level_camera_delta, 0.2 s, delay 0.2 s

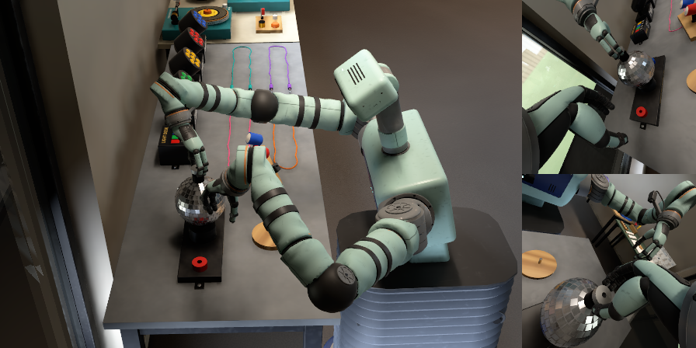R -172 907 1325, 2 100 0, 49 -1 -87, 34, tips 13 16 105, 20 62 106, 5 62 106. L -100 895 1128, 0 100 0, 79 0 -61, 44, tips 13 -11 104, 20 -67 106, 5 -68 105. Base. Camera 1149, -1 57 82, 100 1 0

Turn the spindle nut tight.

R500500500500507500489t500503500i500492500m500493500 L500500500t500500500i500500500m500500500 B500500500
